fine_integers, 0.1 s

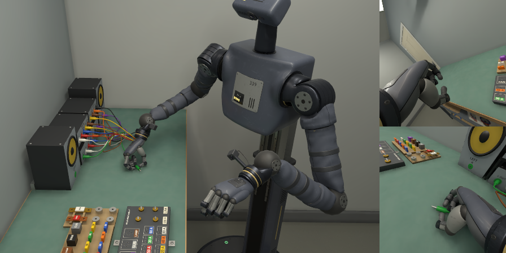R 361 -362 -4, 7 48 -88, 99 -14 0, 9, tips 17 30 105, 18 64 107, 6 44 74, -10 40 66, -22 39 59. L 527 259 264, 58 0 -82, -82 0 -58, 9, tips 18 -30 106, 18 -65 108, 7 -43 74, -10 -40 66, -21 -39 59. Base. Camera 1036 760 929, -57 -66 -48, -76 64 2
36052,-36235,-388,-20813,-18189,-5399,920,1744,2978,10548,1763,6431,10727,618,4365,7398,-991,4037,6611,-2150,3883,5943,52693,25949,26404,-18724,18701,-5943,936,1756,-2974,10621,1752,-6471,10761,652,-4349,7412,-966,-4006,6615,-2104,-3859,5918,0,0,0

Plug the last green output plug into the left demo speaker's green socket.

35967,-36172,-672,-20786,-18158,-5348,990,1744,2978,10748,1741,6440,10777,610,4398,7360,-995,4037,6621,-2073,3864,5953,52768,25913,26374,-18729,18707,-5933,938,1761,-2968,10622,1727,-6437,10745,650,-4358,7432,-972,-4015,6551,-2117,-3877,5881,10,0,7
